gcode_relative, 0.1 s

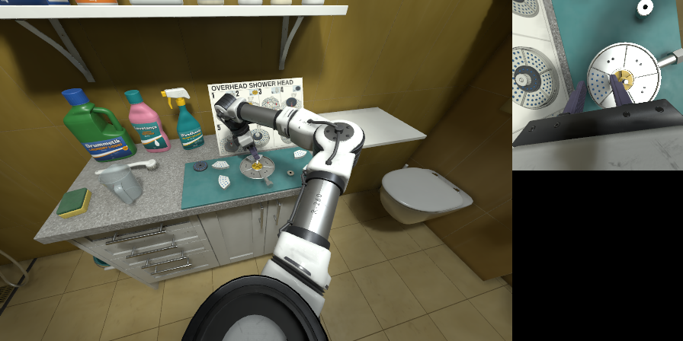R 812 -5 60, 8 -40 -91, -98 -20 0, 44. Camera 252 -1 501, 72 -1 -70, -1 -100 0

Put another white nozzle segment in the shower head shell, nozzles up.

G91 G1 X-2.1 Y-8.2 Z8.2 A-0.2 B0.0 C-0.5 S55.7
